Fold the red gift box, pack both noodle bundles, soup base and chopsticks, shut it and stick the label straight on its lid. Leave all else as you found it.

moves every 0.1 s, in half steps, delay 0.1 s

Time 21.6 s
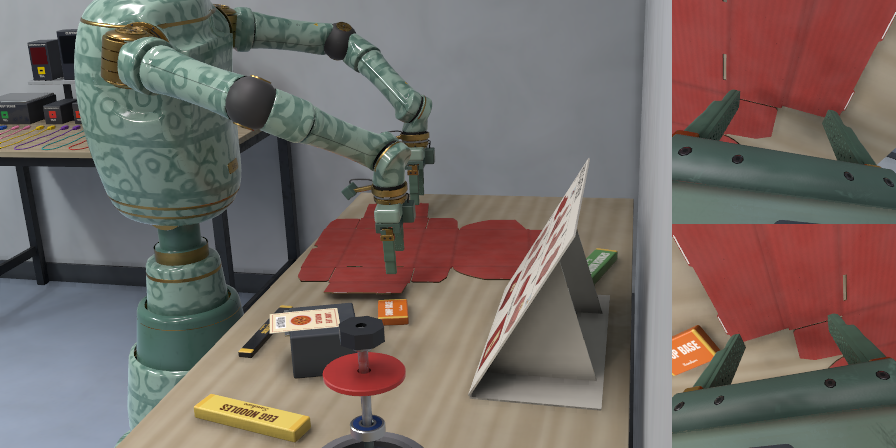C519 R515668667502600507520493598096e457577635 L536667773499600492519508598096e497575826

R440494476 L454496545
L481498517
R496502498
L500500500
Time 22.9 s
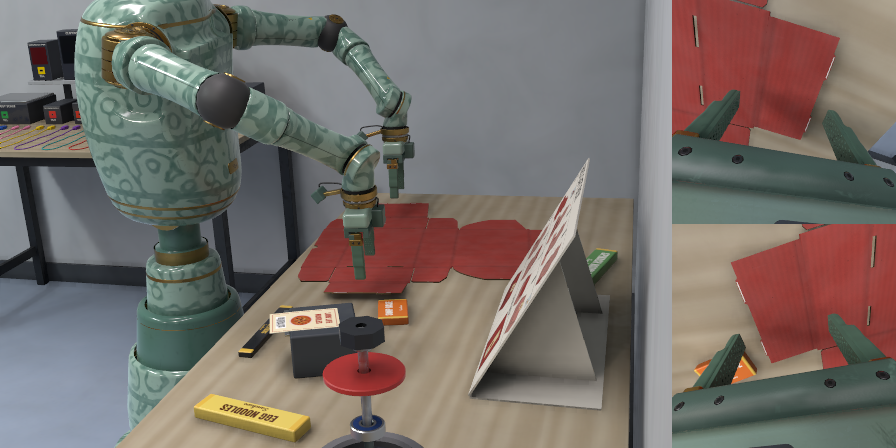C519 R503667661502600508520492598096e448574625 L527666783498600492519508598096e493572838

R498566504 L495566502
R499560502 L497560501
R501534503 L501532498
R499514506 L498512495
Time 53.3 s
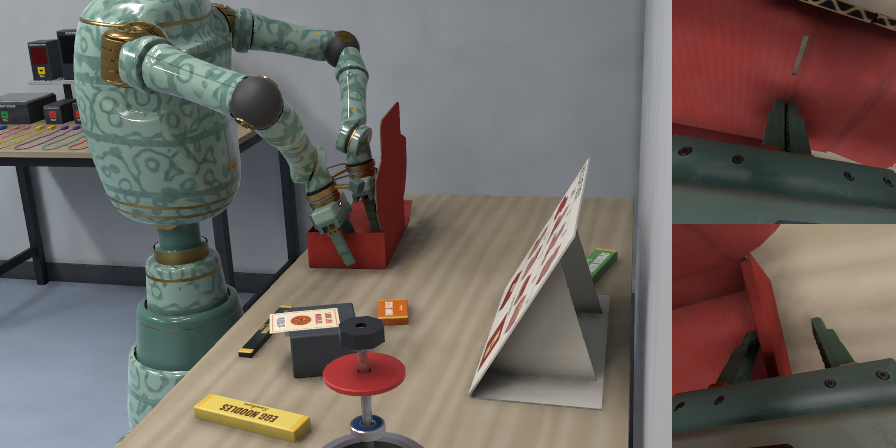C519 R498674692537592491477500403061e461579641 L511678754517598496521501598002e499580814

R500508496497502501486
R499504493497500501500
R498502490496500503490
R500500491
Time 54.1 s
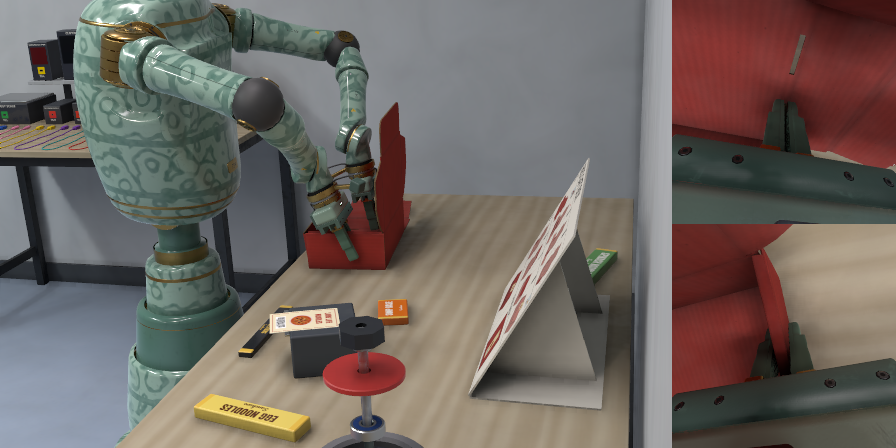C519 R499674694538592492477501403012e461579642 L511678754517598496522501598002e499580814

R500498500499502502497
hold
hold
hold
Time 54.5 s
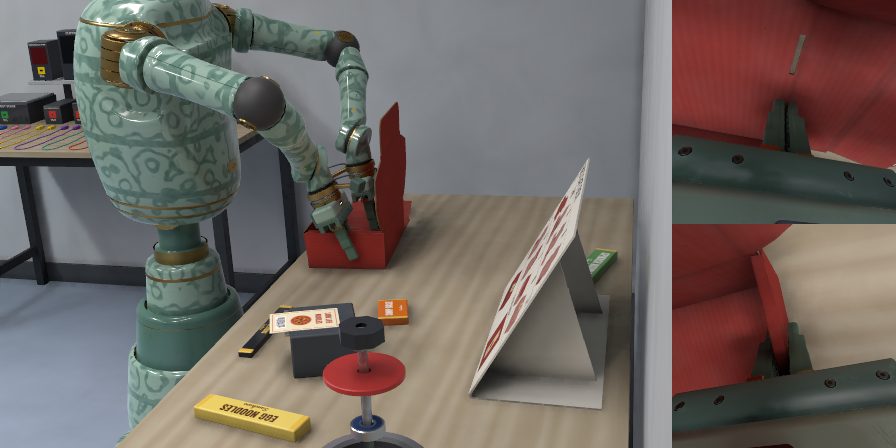C519 R499673694537592492477501403011e461579642 L511678754517598495522501598002e499580814

R501502503499500502521
R501504503
R502508501
R502512501
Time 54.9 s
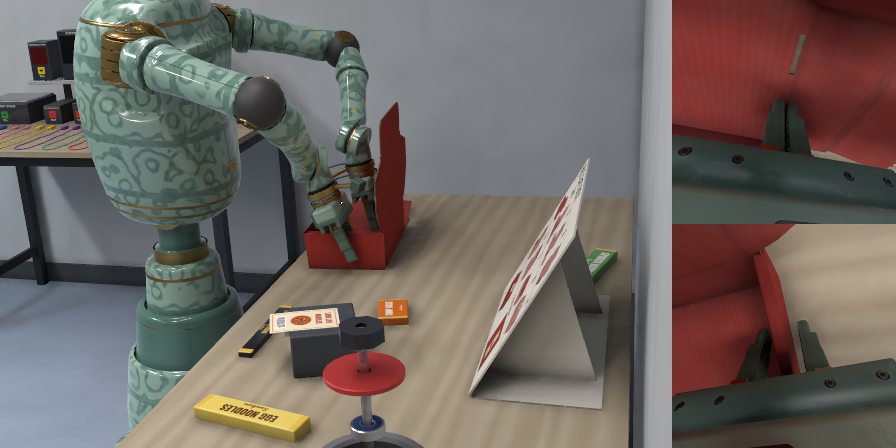C519 R499674694537593491477500403032e462579643 L511678754517598496522501598002e499580814

hold
R500502500500500500488
R500496500
R502494501500500500489
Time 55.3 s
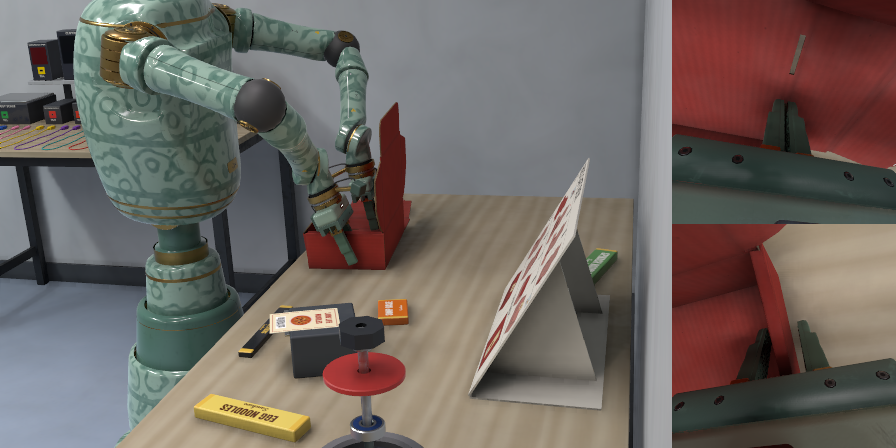C519 R499675694537593491477500403023e462580643 L511678754517598496522501598002e499580814

R502494501
R502494501500500500496
R502494501
hold
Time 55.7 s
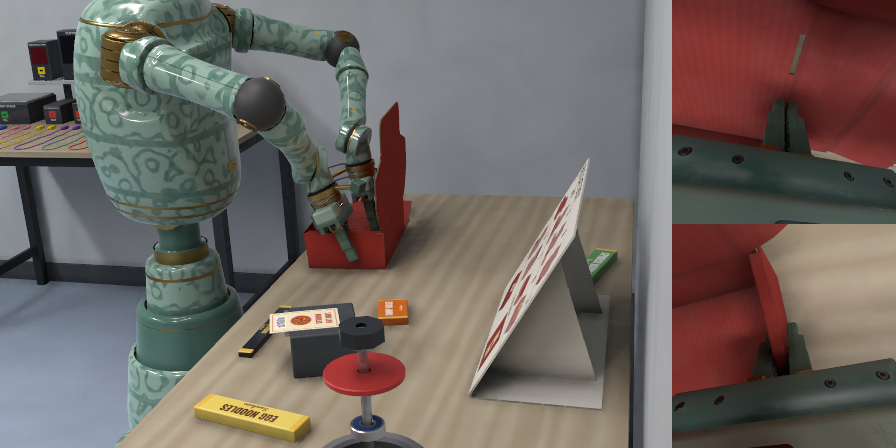C519 R499674693537593491477500403010e462579643 L511678754517598495522501598002e499580814

R501496503
hold
hold
hold
R501514503
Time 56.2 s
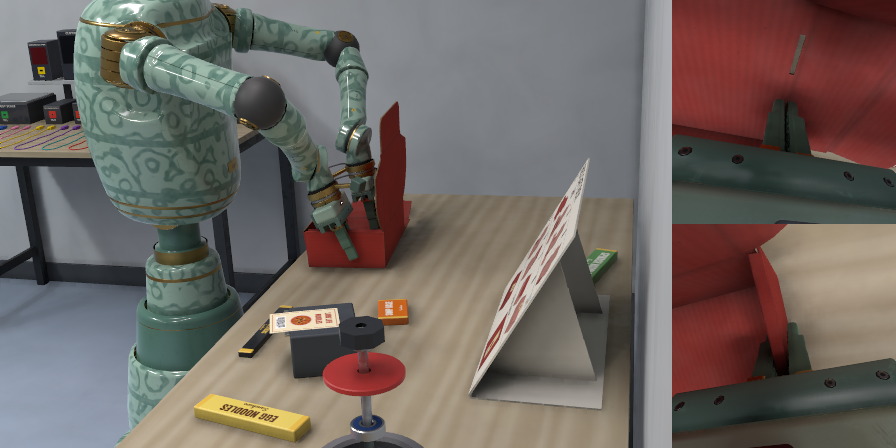C519 R499673694537593491477499403010e462579643 L511678754516598494522502598002e499580815

R502528501
R502532501
R501534503
R501530503
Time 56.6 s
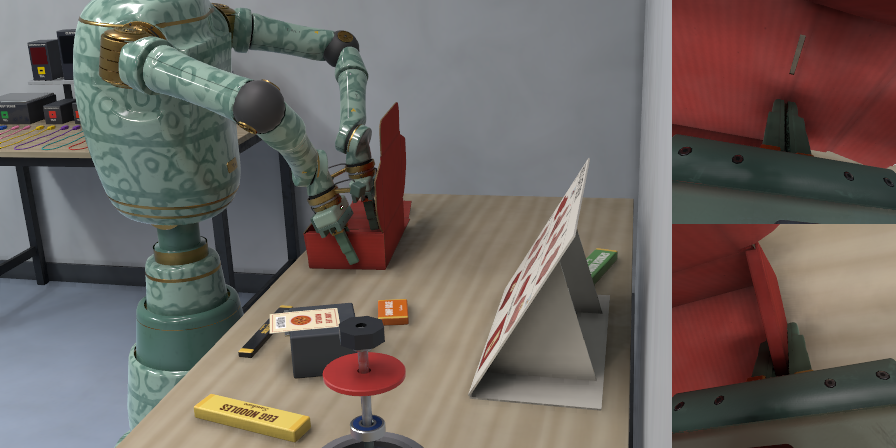C519 R499676693537593491477500403010e462581643 L511678754517598496522501598002e499580814

hold
hold
hold
hold
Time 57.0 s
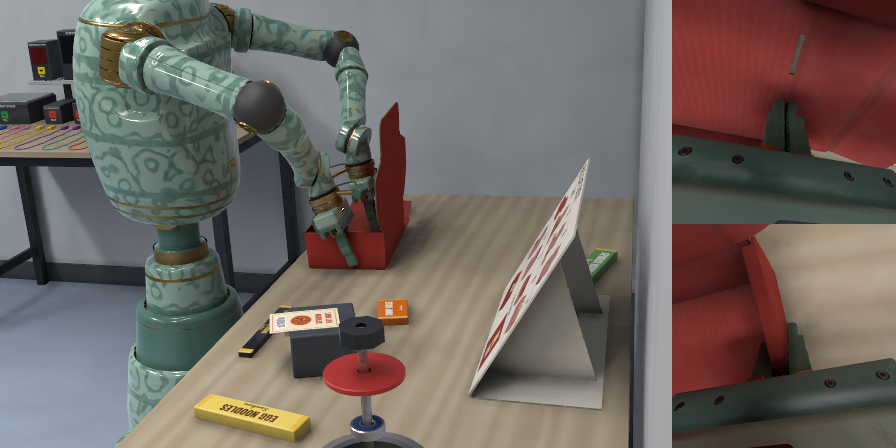C519 R498677694534593491477499403010e462581644 L511678754517598496522501598002e499580814

hold
R504526500499500493510
R506530501
R504530500
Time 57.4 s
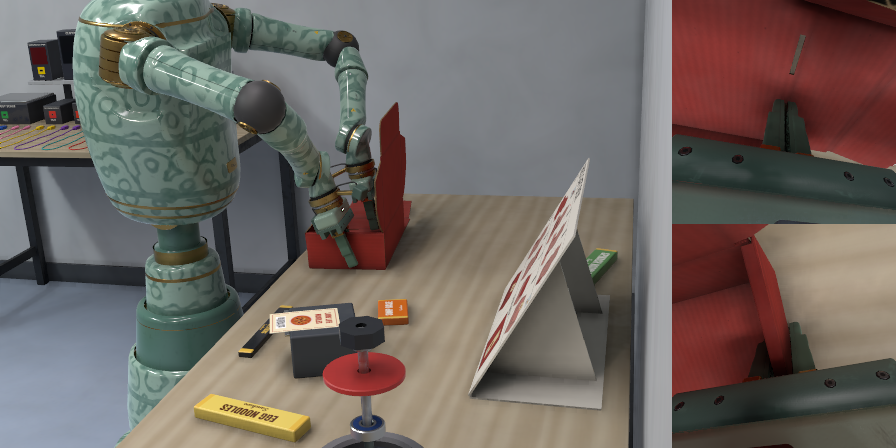C519 R498677694534594492477500403020e462581644 L511678754517598496522501598002e499580814

hold
hold
hold
hold
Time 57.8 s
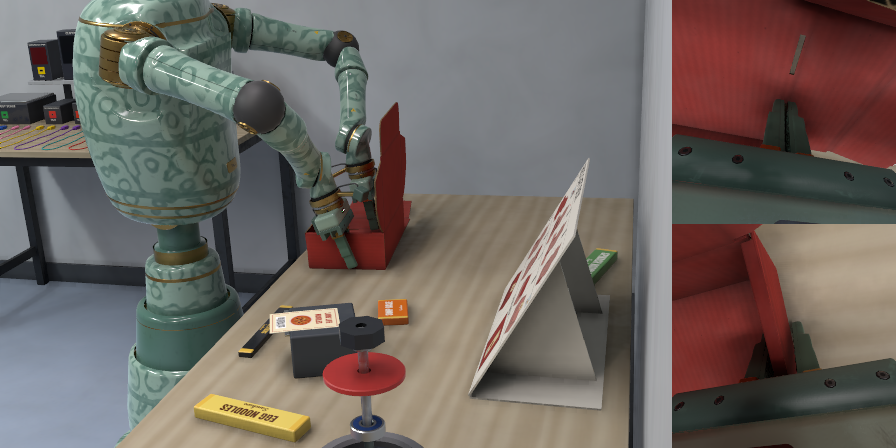C519 R498678694532594494478501402020e462581644 L511678754517598496522501598002e499580814

hold
R508522497494502488487 L502512505500500500524
R508520497 L500502504
R508520497 L502468505
L503426504
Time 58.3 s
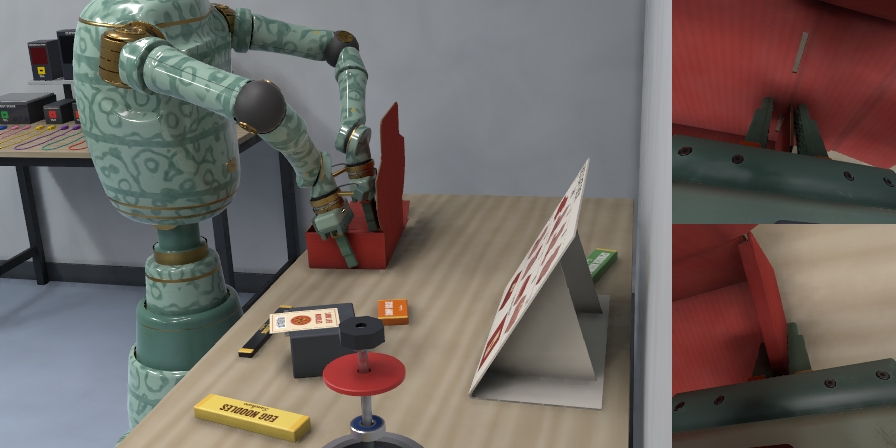C519 R498678694532594493478500402009e462581644 L511678754517598495522501598026e499580814

R508518497497502488497 L498400499e509428518
L491402505500500500474e507426519
L466426519
L437452534501500498500
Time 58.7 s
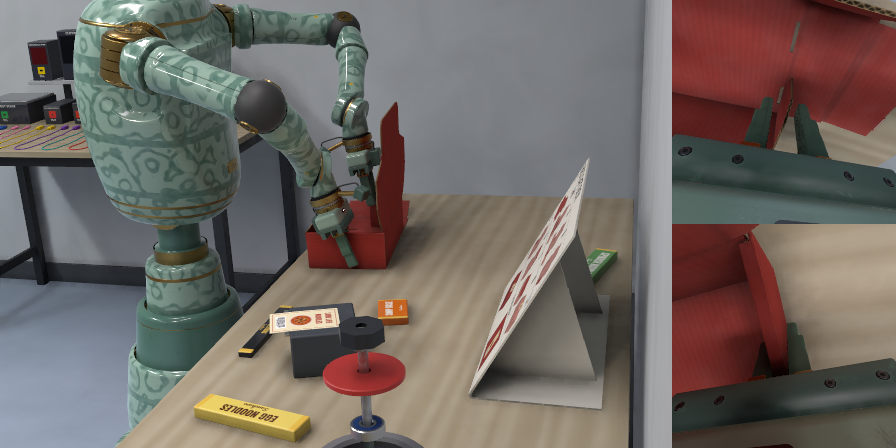C519 R498678694532594493478500402009e462581644 L510660755517598495522501598015e500567819

L419476544
L413492547501500498500
L412506549501500498500
L416516546501502498500e479544543
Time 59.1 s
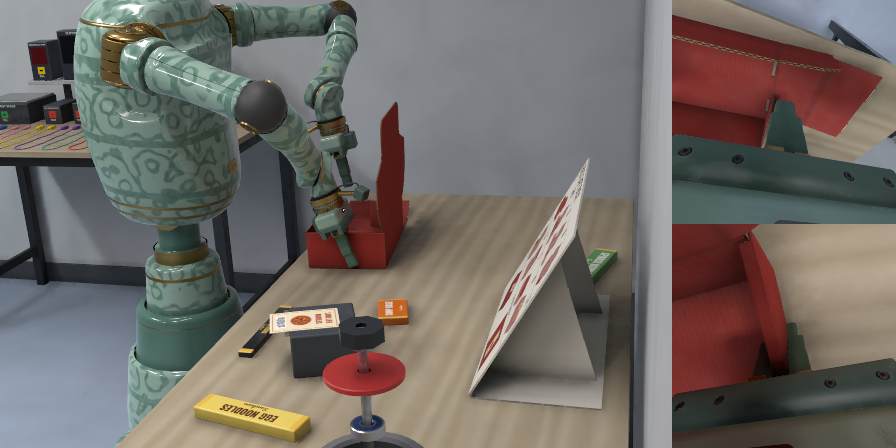C519 R498678694532594493478500402009e462581644 L494653763519598495522500598000e498563827

L437546534e477572535
L466574521500500500500e473586525
L491580514e478572514
L511568510e486544507
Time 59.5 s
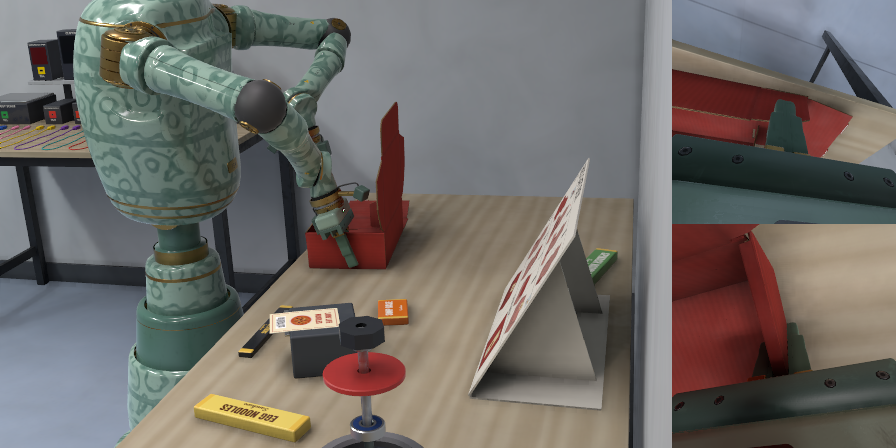C519 R498678694532594493478500402009e462581644 L481662771520598495523500597000e494576834

L536546508
L557524505
L565510493
L563502479
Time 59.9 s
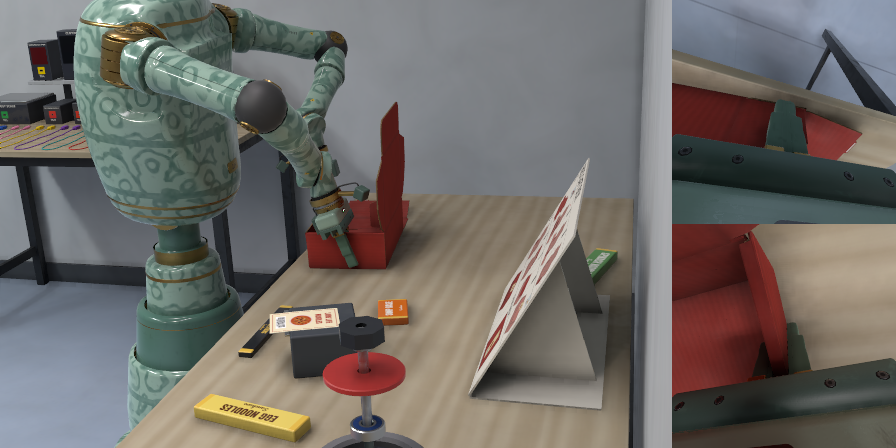C519 R498678694532594493478500402009e462581644 L487673773520598495523500597000e492581836

L556500462
L548500450501500503500
L528500440503500512500e526490435
L511500434505500522500
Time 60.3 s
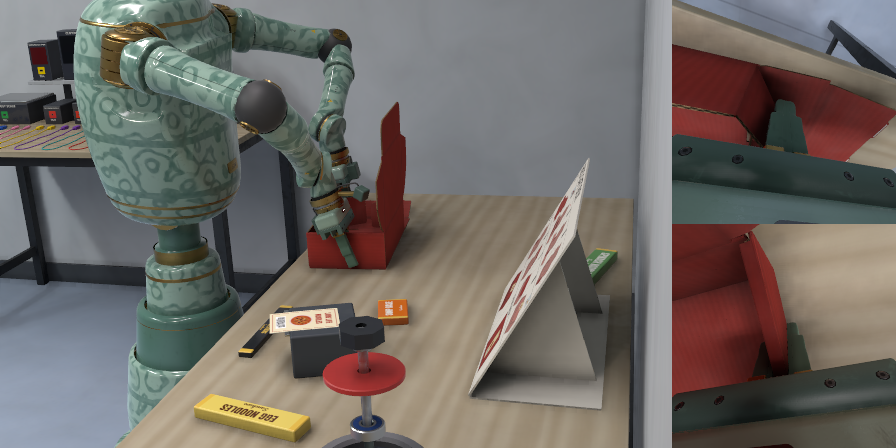C519 R498678694532594492478500403009e462581644 L499673766519598496523500597000e495580829

L492498434506500525500
L476498438504500524500
L458500449501500516500
L450502461
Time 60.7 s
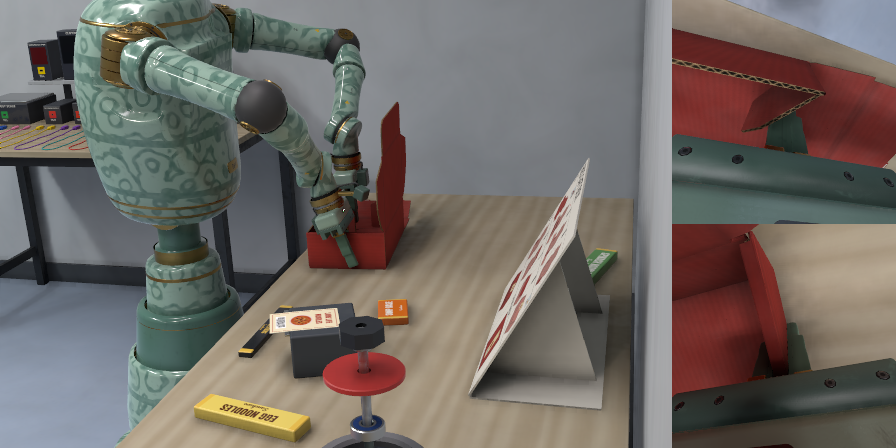C519 R498678694532594492478500402009e462581644 L498673752503600499523500597000e499579814

L466502477
L493498497
L530488525501500498500
L556476549499500493500
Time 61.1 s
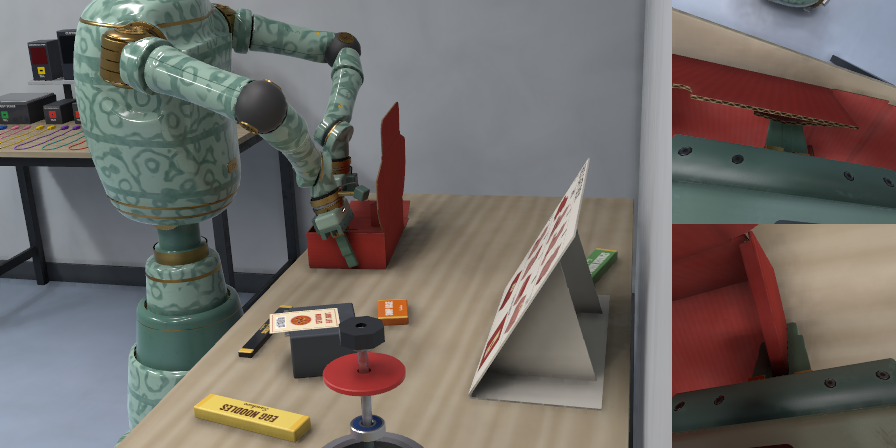C519 R498678694532594493478500402009e462581644 L491673747500600499523501597000e500580809

L548472572495500478500
L529472583492500470500
L532480577491500491500e477472591
L546488566489502519500
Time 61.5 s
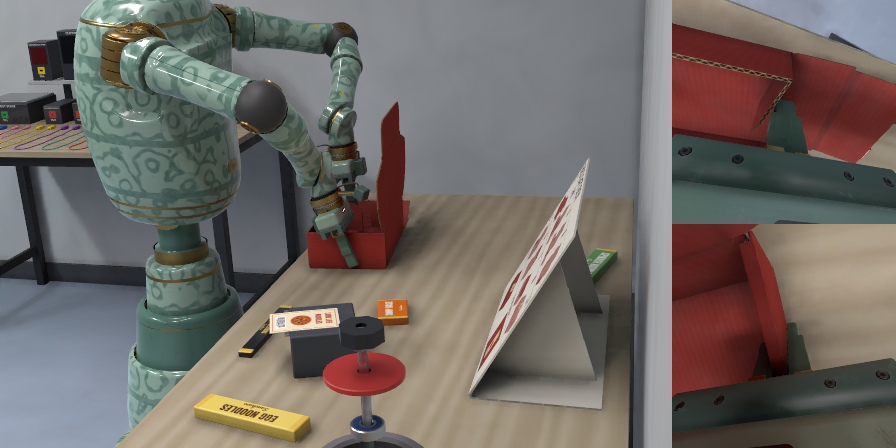C519 R498678694532594493478500402009e462581644 L500667761514599496523501597000e498575825

L553492556486502529500
L547492549484500525517
L540494546482500516500
L531496541481500507540
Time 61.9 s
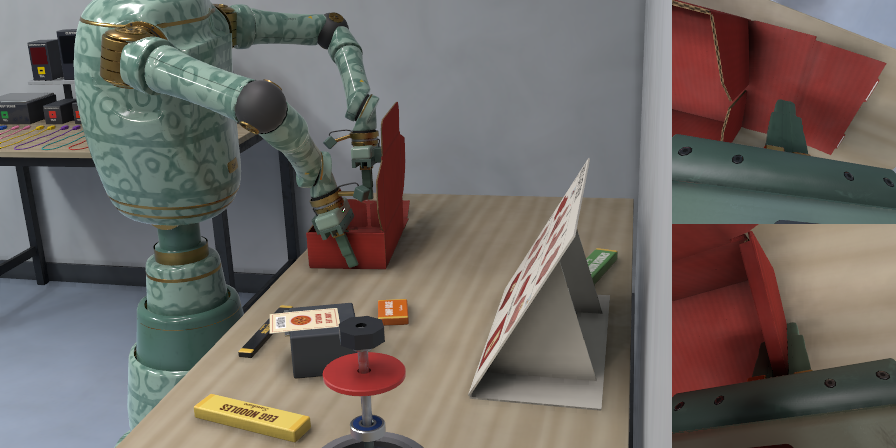C519 R498678694532594493478500402009e462581644 L510665773498599486522514596000e492571839

L522498537483500503528
L516500532488502503532
L510502529489502504500
L509500524490500502527
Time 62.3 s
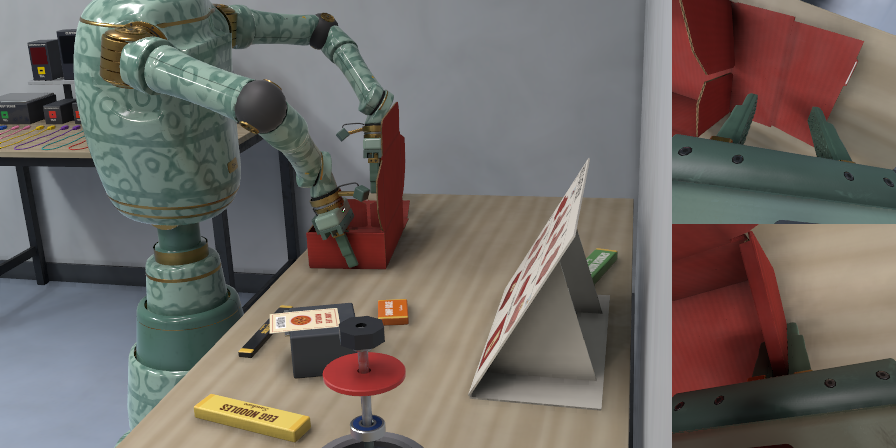C519 R498678694532594493478500402009e462581644 L515664781494596474522526594073e487572848

L504500515
hold
hold
hold
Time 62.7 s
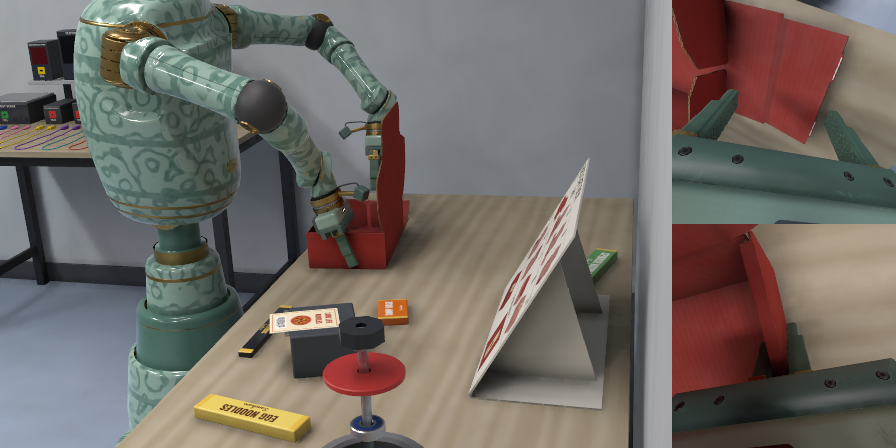C519 R498678694532594493478500402009e462581644 L516664785494595470522531593100e484572851

L502500501499500502500
hold
hold
hold
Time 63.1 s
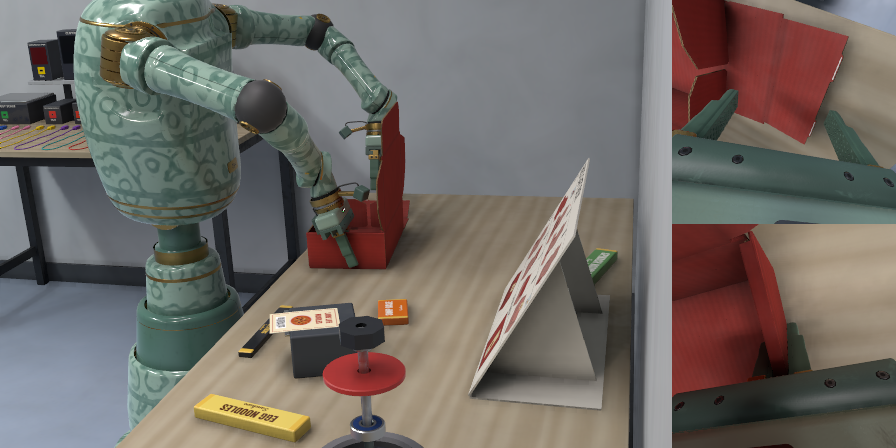C519 R498678694532594493478500402009e462581644 L516664785493595470522531593100e484572851

hold
hold
L504502497
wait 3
L497524501
L493546501500498500500
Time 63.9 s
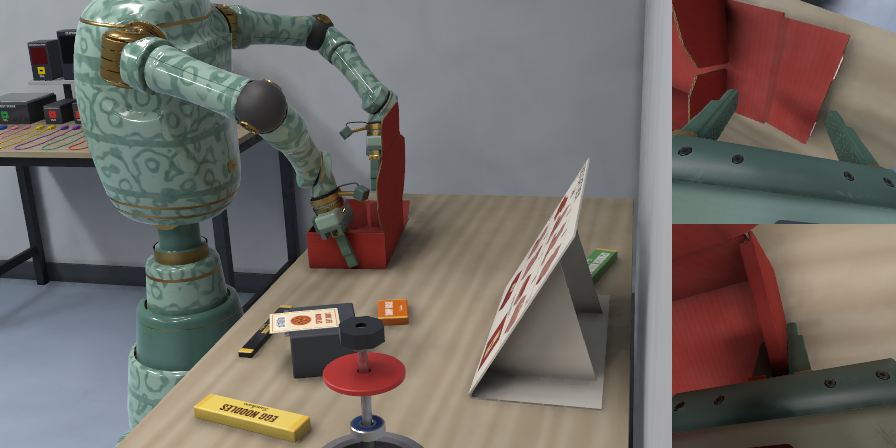C519 R498678694532594493478500402009e462581644 L516664784493595470522531593100e484572851

L494544495
L498528490
L499514484
L498502481
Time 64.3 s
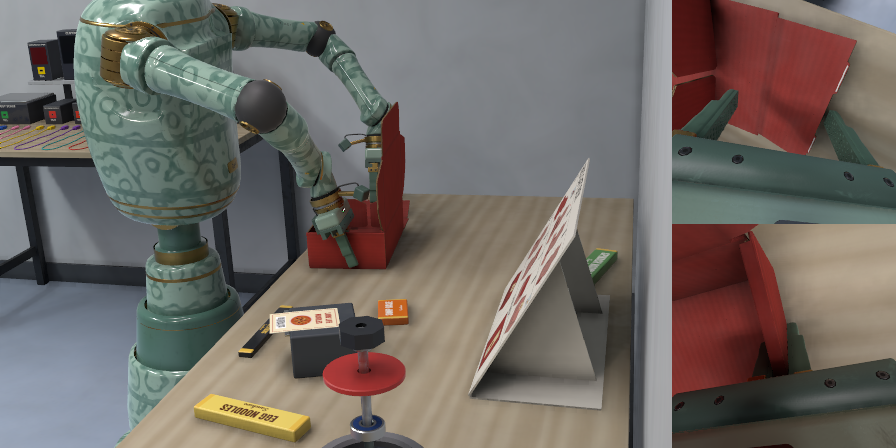C519 R498678694532594493478500402009e462581644 L515672783493595469521531593100e485577848

L497478479493500501500
L494458471486500502500
L492464461485500504500
L492482452489500504500e510496487
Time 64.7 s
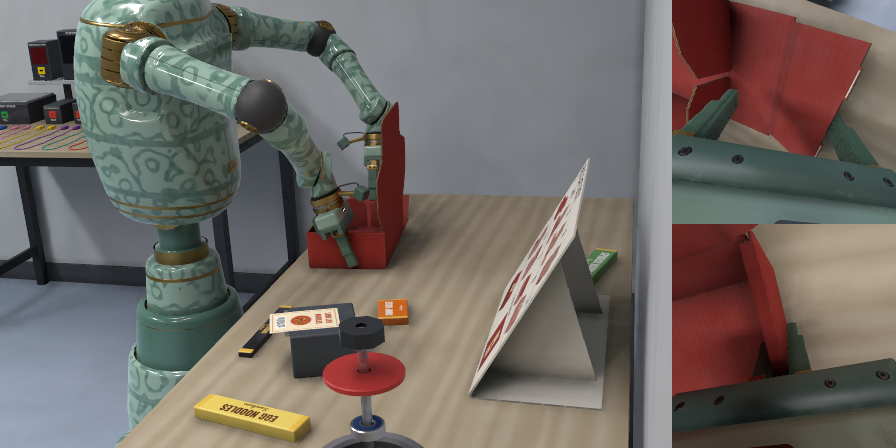C519 R498678694532594492478500402009e462581644 L514668779493593465520536591100e485576849

L491502445493500501500e519504474
L491510445497500501500
L488492450507500499500
L491464454515500496500
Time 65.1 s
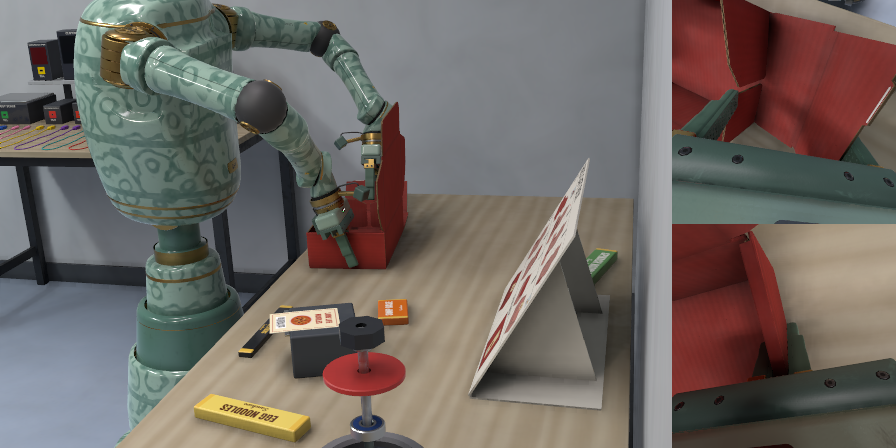C519 R498678694532594492478500402009e462581644 L511667769491591460520540589100e488577844

L492452452520500496500
L490454447522500495500
L489466439525500494500
L488478437527500495500
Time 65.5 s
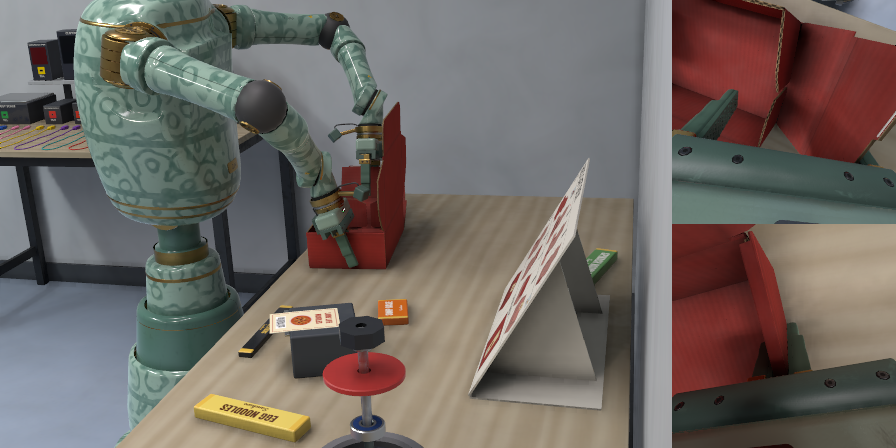C519 R498678694532594492478499402009e462581644 L509659759494596473521527594100e495570834

L488486432527500495500
L486490436522504495500
L475492455513532495500
L465494477507562494504e505490462
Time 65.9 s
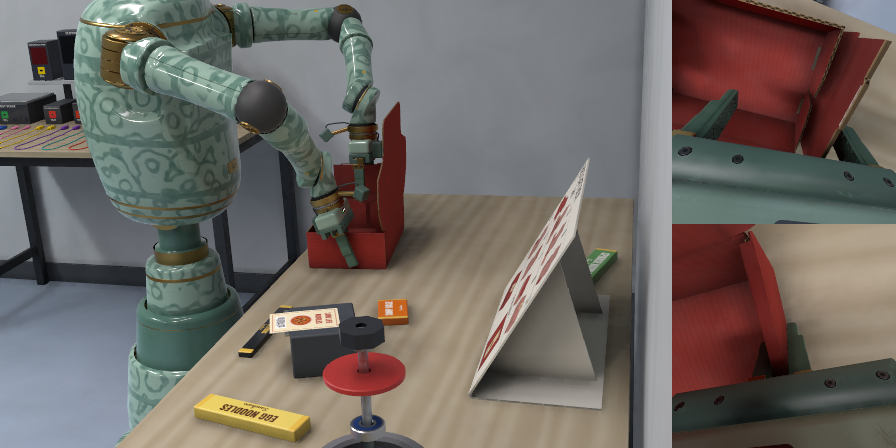C519 R498678694532594492478500402009e462581644 L506655745498600492523508597100e502564813

L460496492503576493500
L460498496503580495500
L464502505504582495500
L471506515503580493504
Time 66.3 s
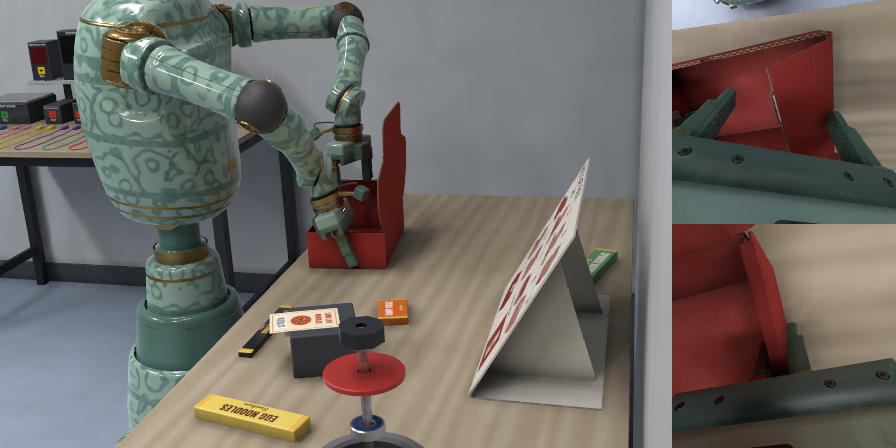C519 R498678694532594492478500402009e462581644 L498654743501600497567501574104e502563808

L476508522504580491500
L482508525504580491500
L489508528505578489500
L496512531506574483500
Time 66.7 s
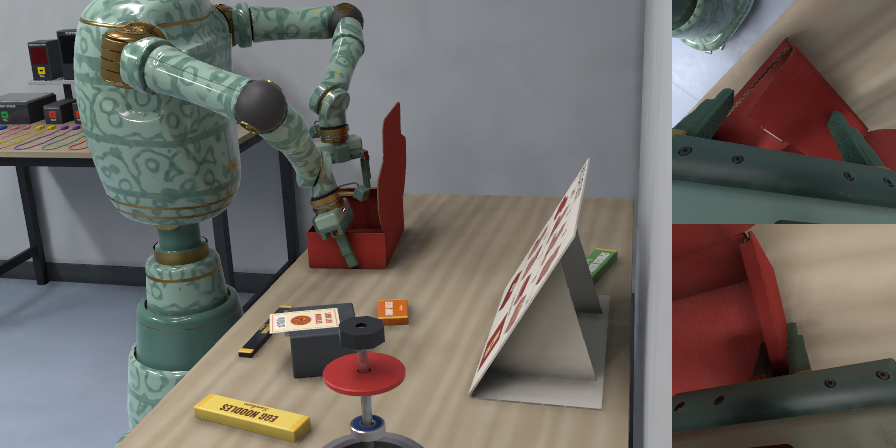C519 R498678694532594492478500402009e462581644 L493655747508600498597493525109e502563810

L504524524505560467500
L510532511501540456500
L518528491498520468500
L522524477500508491494
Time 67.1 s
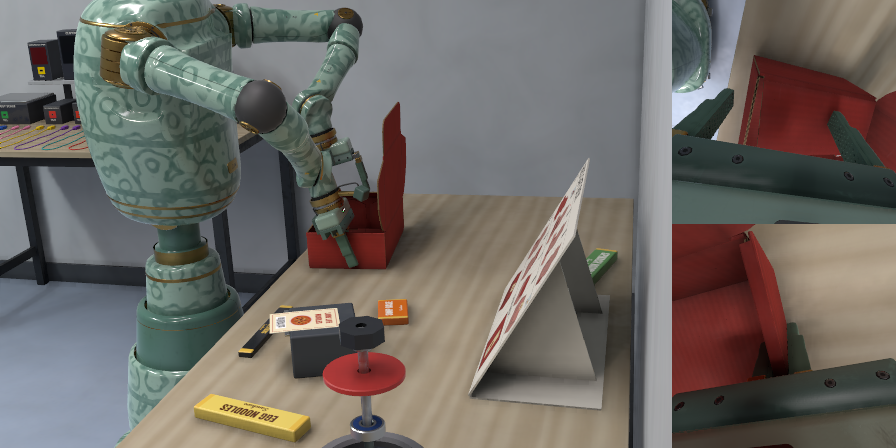C519 R498678694532594493478500402009e462581644 L494658752530595494594470483108e502567812

L516530476505502518500
L508538484510500540495
L505540504510500549500
L507538523509506546500
